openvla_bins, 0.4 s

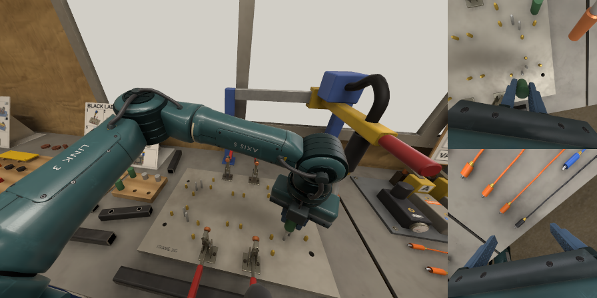R 517 342 193, 0 84 55, 76 35 -55, 110. L 165 172 360, 10 76 65, 83 30 -48, 23. Base. Camera 465, 0 -84 -54

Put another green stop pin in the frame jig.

128 128 128 128 128 128 255 174 164 130 127 144 139 30 128 128 128
